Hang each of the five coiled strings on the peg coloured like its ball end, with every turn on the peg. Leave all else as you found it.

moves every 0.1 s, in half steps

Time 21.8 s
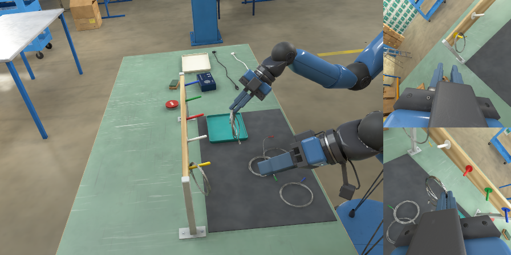C537 R517639454429565472432449553005e627635488 L525621369415550517550565558022e632644380

R451464396502490535500
R459470413503492531500
R469476433501496525500
R482486456500498517500
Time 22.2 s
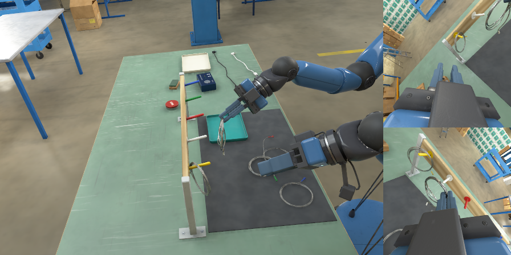C537 R506631432417545467445432548005e625630480 L525622369415550517550565558022e632644380

R489492476502498510500
R494496489
hold
hold
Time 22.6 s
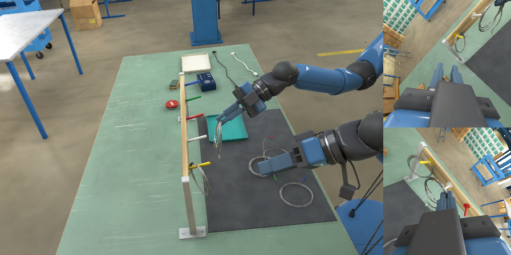C537 R504630428415541467447429547005e624629478 L525621369415550517550565558022e632644380

hold
hold
hold
hold
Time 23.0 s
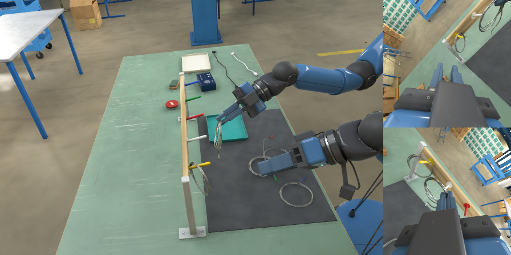C537 R504630428415541467447429547005e624629478 L525621369415550517550565558022e632644380

R494500500
R484502502
R467506502498500501500
R449510502
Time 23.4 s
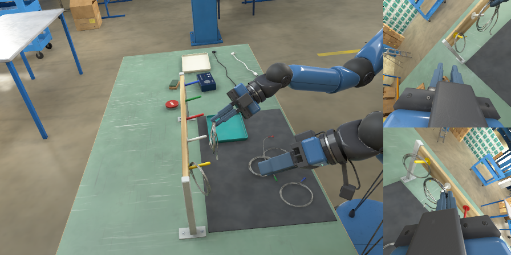C537 R499631428415541466447429547005e622626478 L525621369415550517550565558022e632644380

R439512501
R439516501
R453524506
R470532511
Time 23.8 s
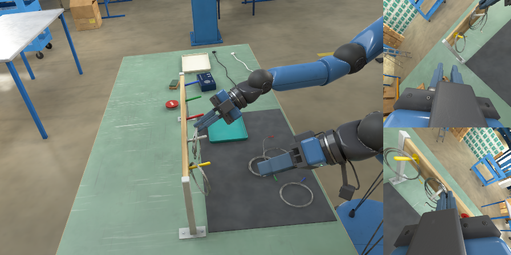C537 R486636429415541466447429547005e612612477 L525622369415550517550565558022e632644380

R484534510
R493528509
R498520507
R500510504500500500517
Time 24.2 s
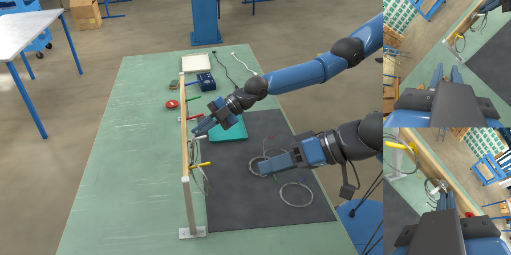C537 R485642431415541466447429547005e609607478 L525621369415550517550565558022e632644380

hold
R501500502
hold
hold
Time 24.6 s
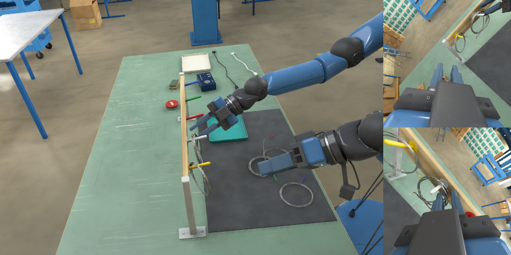C537 R485642431415541466447429547022e609607478 L525621369415550517550565558022e632644380

hold
R506498500
R515496501
R530490502
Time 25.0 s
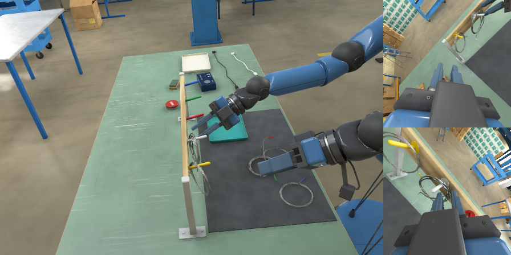C537 R487642431415541466447429547022e611611478 L525622369415550517550565558022e632644380

R546486504
R564484506495504493500
R577486506490508484500
R575496502481516466500
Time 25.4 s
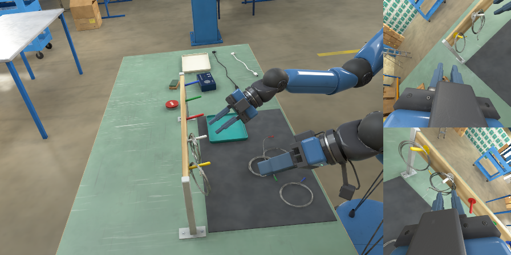C537 R502639433418547468443437553022e622627480 L525621369415550517550565558022e632644380

R568508499475526449500
R556516496473534444500
R550518497473538444500
R547518495477542442500
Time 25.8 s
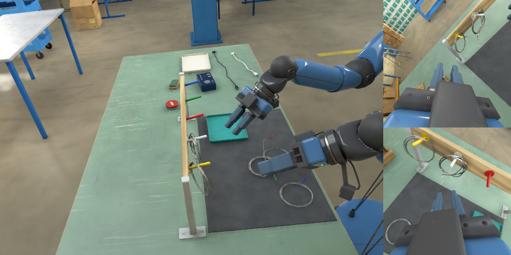C537 R514643432435572475443475578022e623627478 L525621369415550517550565558022e632644380

R548516497479544444500
R548516497484548446500
R550516497490550448500
R550514497492552450500
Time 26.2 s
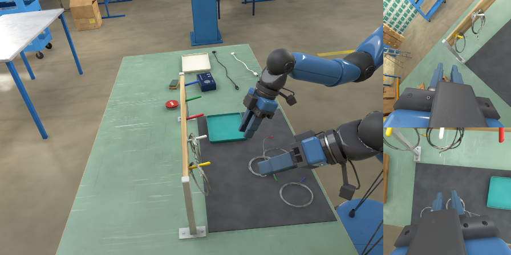C537 R525646432461591486472503596022e618618473 L525621369415550517550565558022e632644380

R549516499495554453500
R546516498501552455500
R544518499504550458500
R536516500505542468500
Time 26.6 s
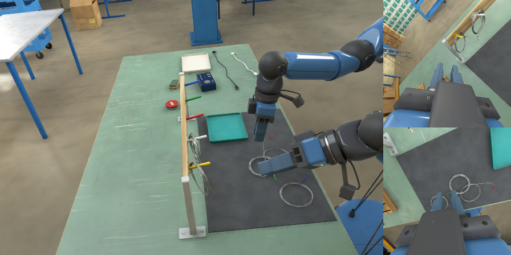C537 R535650432489599496513505599022e613607469 L525621369415550517550565558022e632644380

R527514499506532476500
R517510500505522483500
R511508500503514490500
hold
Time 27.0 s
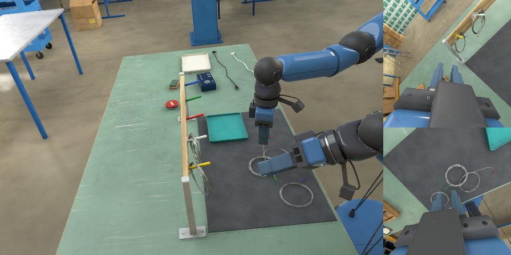C537 R538653431500600501528500596022e610599467 L525621369415550517550565558022e632644380

hold
hold
R501504502 L500502500
R501514502e500514500 L500512500e498512501
R500526500e500528500 L500528500e498528501
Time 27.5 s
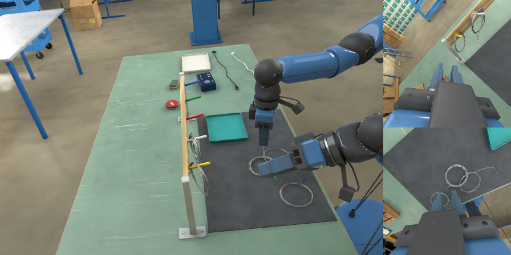C537 R539654432500600500528500596022e610600467 L525623369415550517550565558022e632645380

R500538500e500538500 L500540500e500540500
R500548500e500540500 L500548500e503544501
R500550500e500542500 L500548500e504544500
R500540500e500540500 L500542500e500540500
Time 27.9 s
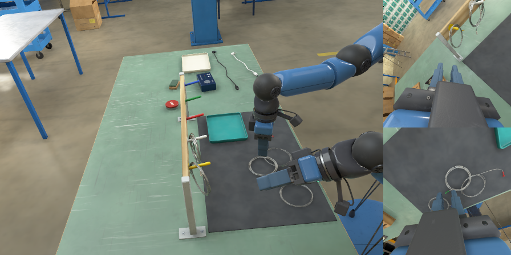C537 R538666432500600500528500596022e610609467 L525634369415550517550565558022e633655380

R500536500e500538500 L503538501e500538500
R500536500e500538500 L503536501e500538500
R500538500e500540500 L500538500e500540500
R500540500e500540500 L500540500e500540500
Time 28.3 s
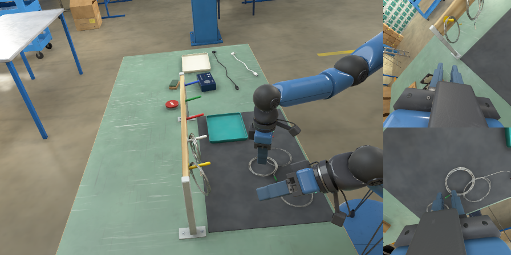C537 R538674432500600500528500596022e610618467 L525643369415550517550565558022e633664380

R500540500e500540500 L500540500e500540500
R502538499e500540500 L500536500e497538499
R502534499e500540500 L500534500e497538499
R500528500e500538500 L502528499e495536498
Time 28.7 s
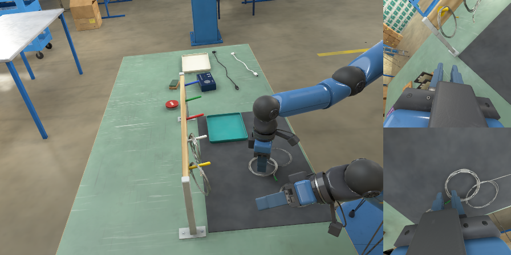C537 R539683431500600500528500596022e610627467 L525652369415550517550565558022e633672380

R500516500e498526501 L502516499e493524498
hold
hold
R503500501
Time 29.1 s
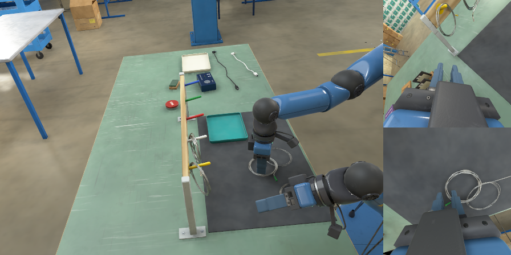C537 R538684431500600500528500596022e610630467 L525652369415550517550565558022e632675380

hold
hold
R498508501
R498518501499500498500
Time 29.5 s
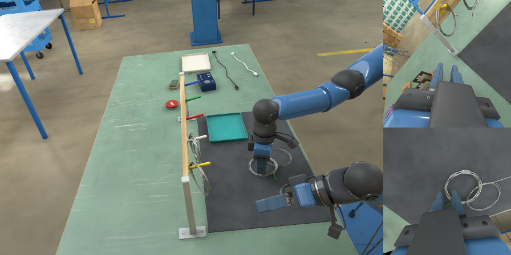C537 R538685432500600500528500596022e610630467 L525653369415550517550565558022e632675380

R498528501
R499532498
R499524498
R500514500500500500478
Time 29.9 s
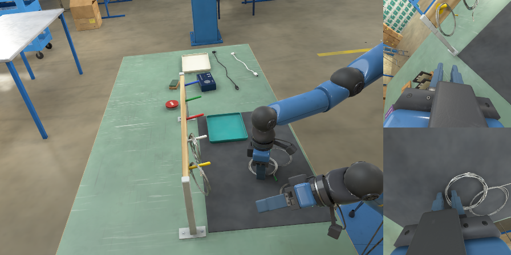C537 R538691431501600500528500596022e609628467 L525653369415550517550565558022e632675380

R500508500
hold
hold
R501502502500500500500
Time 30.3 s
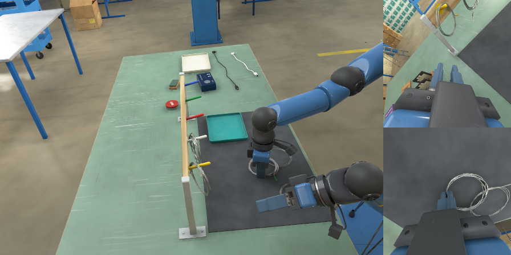C537 R538691431501600500528500596003e609627467 L525653369415550517550565558022e632675380

hold
hold
hold
R498490501499504503500
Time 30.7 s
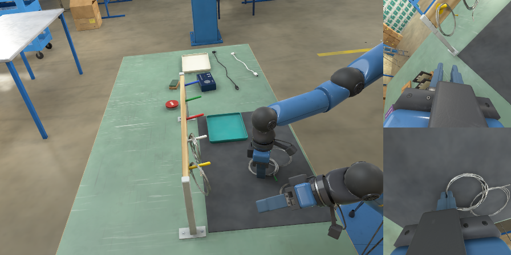C537 R538691431500600500528500596003e609628467 L525653369415550517550565558022e632675380

R498474501496508506500
R497446499492516514500
R497422499489522517500
R497400497486528520500 L503498501
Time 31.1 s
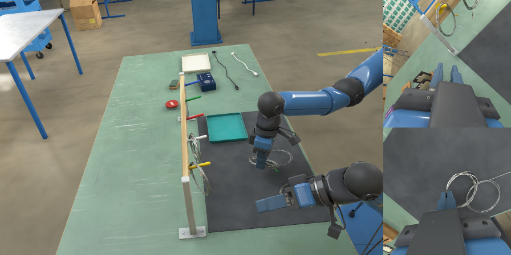C537 R537678431489599493541511591003e613638469 L525653369415550517550565558022e632675380

R494382496481534524500
R491374499477536525500
R486376507475540524500
R472392534468546522500
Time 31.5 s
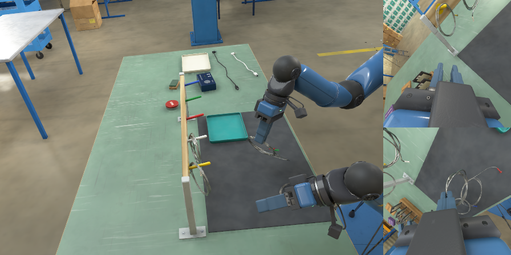C537 R534650432466592482561536571003e614641470 L525653369415550517550565558022e632675380

R455412563461550523500
R442440587456550520500
R437462600455548517500
R436474604454546515500
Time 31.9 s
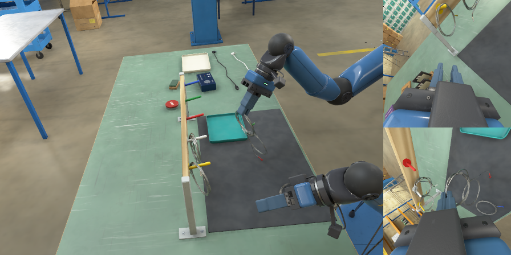C537 R521638452445578470574562528003e611645483 L525653369415550517550565558022e632675380

R435474607452544513500
R437474606449540512500
R440474605448538510500
R446478592452532509500
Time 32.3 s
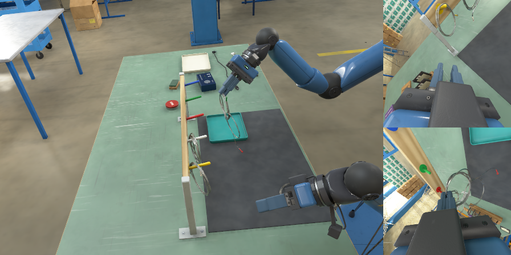C537 R508633475429560463570569479003e610649499 L525653369415550517550565558022e632675380

R454480579460524506500
R469484554472516504500
R482490532482510502500
R492496514
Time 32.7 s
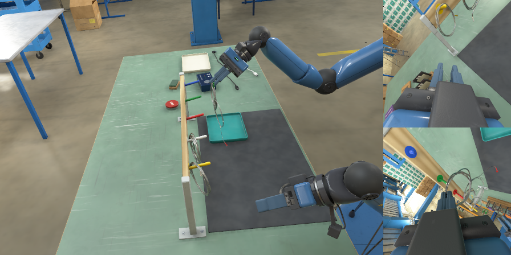C537 R501630486424551460565564459003e610649507 L525653369415550517550565558022e632675380

R499498503498502501500
hold
hold
hold
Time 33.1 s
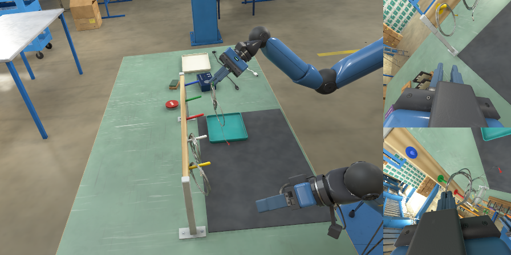C537 R501630486423551460564564458003e610649508 L525653369415550517550565558022e632675380

hold
R501500502496502501500
R501502502490504502500
R501504502481508501500
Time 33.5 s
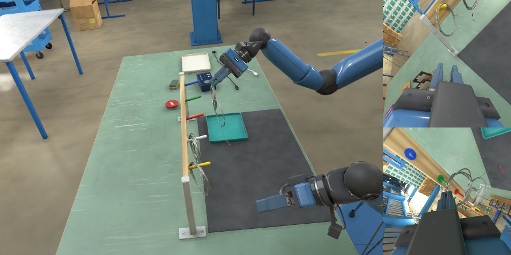C537 R501631486422548459563562453003e611650508 L525653369415550517550565558022e632675380

R499504503473512501500
R499508503465514502500
R498508505461514504500
R498508505463512503500
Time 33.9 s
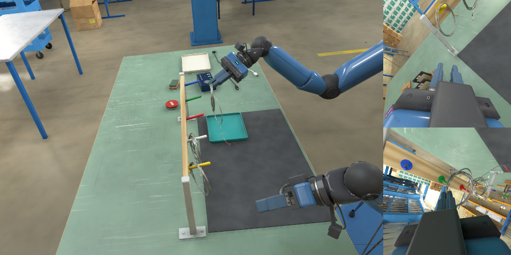C537 R501633487417536456556547432003e615655509 L525653369415550517550565558022e632675380

R499506503468510501500
R501504502479506501500
R501502502487504500500
R500500500494502500500
